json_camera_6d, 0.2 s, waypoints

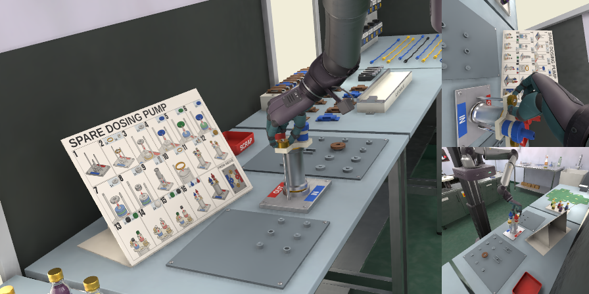R 142 -13 1236, -1 67 75, -96 19 -18, 12, tips 14 28 124, 16 65 126, 7 44 70, -10 40 62, -21 39 56. Base. Camera 1369, -13 -94 -32
{"arm": {"position": [0.142, -0.013, 1.236], "rotation": [0.265, 0.720, -0.642, -0.964, 0.193, -0.181], "gripper": 0.012, "thumb": [0.014, 0.028, 0.124], "index": [0.016, 0.065, 0.126], "middle": [0.007, 0.044, 0.070], "ring": [-0.010, 0.040, 0.062], "little": [-0.021, 0.039, 0.056]}, "base": [0.000, 0.000, 0.000]}

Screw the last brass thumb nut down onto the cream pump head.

{"arm": {"position": [0.141, -0.013, 1.238], "rotation": [-0.228, 0.775, -0.590, -0.931, 0.003, 0.365], "gripper": 0.000, "thumb": [0.017, 0.041, 0.122], "index": [0.017, 0.053, 0.122], "middle": [0.007, 0.044, 0.067], "ring": [-0.010, 0.040, 0.059], "little": [-0.021, 0.040, 0.055]}, "base": [0.000, 0.000, -0.001]}
